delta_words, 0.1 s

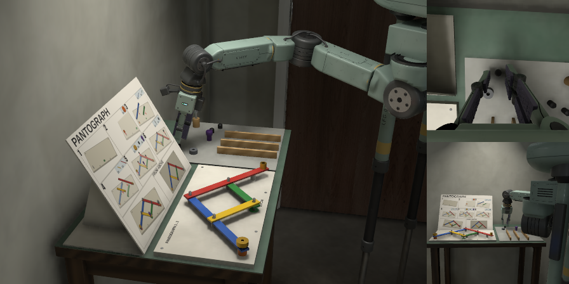R -105 659 1471, -24 97 4, 16 0 99, 30. Base. Camera 706, 0 42 91, 100 0 0

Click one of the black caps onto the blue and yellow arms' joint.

R down 17
